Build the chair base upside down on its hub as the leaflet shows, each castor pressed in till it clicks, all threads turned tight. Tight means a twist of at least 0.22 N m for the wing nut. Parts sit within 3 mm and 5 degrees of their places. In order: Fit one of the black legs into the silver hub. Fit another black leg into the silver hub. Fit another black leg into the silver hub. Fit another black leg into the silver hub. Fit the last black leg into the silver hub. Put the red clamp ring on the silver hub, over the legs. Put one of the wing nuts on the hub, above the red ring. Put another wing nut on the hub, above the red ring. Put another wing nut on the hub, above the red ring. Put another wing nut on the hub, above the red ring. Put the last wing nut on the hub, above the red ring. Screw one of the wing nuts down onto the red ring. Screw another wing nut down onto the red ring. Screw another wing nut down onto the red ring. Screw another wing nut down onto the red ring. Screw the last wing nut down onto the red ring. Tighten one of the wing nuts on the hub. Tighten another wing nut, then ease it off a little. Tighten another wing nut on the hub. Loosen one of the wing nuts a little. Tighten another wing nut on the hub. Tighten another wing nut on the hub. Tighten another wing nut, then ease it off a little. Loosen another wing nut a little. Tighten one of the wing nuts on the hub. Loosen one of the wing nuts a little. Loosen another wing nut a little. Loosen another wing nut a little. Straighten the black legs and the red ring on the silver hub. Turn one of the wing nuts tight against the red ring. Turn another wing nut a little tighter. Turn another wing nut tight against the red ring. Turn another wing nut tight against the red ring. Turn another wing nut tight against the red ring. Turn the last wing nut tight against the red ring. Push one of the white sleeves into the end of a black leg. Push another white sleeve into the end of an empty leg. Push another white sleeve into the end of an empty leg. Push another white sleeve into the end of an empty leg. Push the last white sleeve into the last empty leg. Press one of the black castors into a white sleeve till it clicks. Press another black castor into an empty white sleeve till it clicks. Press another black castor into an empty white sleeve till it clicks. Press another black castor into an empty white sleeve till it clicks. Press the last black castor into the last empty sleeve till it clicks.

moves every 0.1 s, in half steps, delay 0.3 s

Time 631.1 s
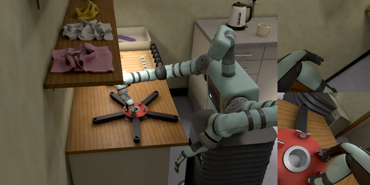C533 R489772612500600502560502420048t519508605i517568606m505569606e538730657 L548709441500600500596500528080t513510603i518411604m503410605e644655453

R506498501499530498500
R503498498499522498500i507507500
R502498496498516501500t487502498
R502498496498508501500t489501498
Rt491501498i504508500
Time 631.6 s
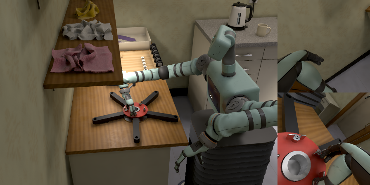C533 R489772613500600501535501406045t507511603i522567605m505569606e544733663 L548709442500600500596500528080t513510603i518411604m503410605e644655453

Rt493501499i503508500
Rt495501499i502509500
R502496496t501503500i497501500m500497499
R502494496500510500500t506504501i495498500m500498500
R501492494498522501500t507508500i496494499m500497499
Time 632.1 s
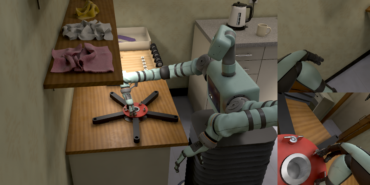C533 R489772613500600501526501404046t504510603i525569605m505569606e546734665 L548709441500600500596500528080t513510603i518411604m503410605e644655453

R502494499498524501500t506511499i497492499m500496499
R503494501500522500500m500496499
R501490502500518500500t501498501i500499501m500500501
R501484502500512500500t501499501i500497501m500497501
R501474502i500496501m500496501
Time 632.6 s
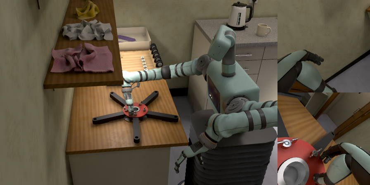C533 R489772612500600500512500401032t512519603i520564605m505564604e548735667 L548709441500600500596500529080t513510603i518411604m503410605e644655453

R503468501i500496500m500495500
R503476501t500504500m500499500
Rt500500501m500499500
hold
Rt500499500
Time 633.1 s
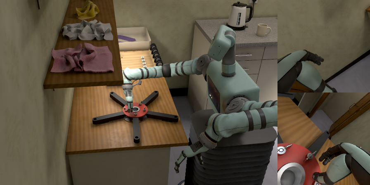C533 R489766612500600501504501400028t513519604i520559606m505560605e549732669 L548709441500600500596500528080t513510603i518411604m503410605e644655453

R501494502
R501476502
R502456503
R505444507
R506440513e498474511
R507454522498502501500
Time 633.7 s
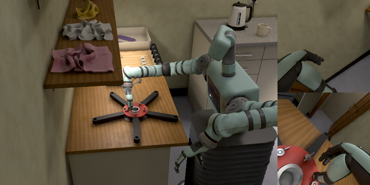C533 R489762613500600501504501400027t513520605i520559605m505559605e548731670 L548709441500600500596500528080t513510603i518411604m503410605e644655453

R509474528
R511488541
R513494551
R517496564499502498500
R519498570
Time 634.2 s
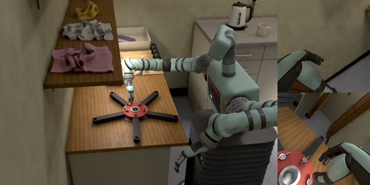C533 R491751618499600500504500400027t513520604i520559605m505559605e549725674 L548709441500600500596500528080t513510603i518411604m503410605e644655453

R517498561500502500500
R512498545
R507498524
hold
hold
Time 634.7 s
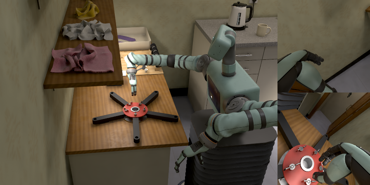C533 R495751635499600499502499400027t513520604i520559605m505559605e557722683 L548709441500600500596500528080t513510603i518411604m503410605e644655453

hold
R493514497500506500500
R485534496500512500500
R480546492503514501500
R477550491503514501500
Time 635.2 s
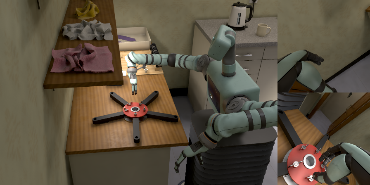C533 R495752636500600500501500400027t513520604i520559605m505559605e559721684 L548709441500600500596500528080t513510603i518411604m503410605e644655453

R481544494500512500500
R488534493500510500500
R495516496
R500502500
hold
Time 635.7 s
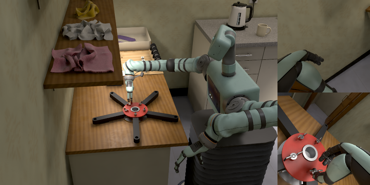C533 R489765634501600500489500401027t513520604i520559605m505559605e557728680 L548709441500600500596500528080t513510603i518411604m503410605e644655453

hold
R502506499501498502500t500503500i500497500m500497500
R503514501t500504499i500498499m500498499
R503514501498498501500t500502500i500498500m500498500
R503512501498496501500t500503500i500498500m500499500
R501510502t500506498i500496499m500497499
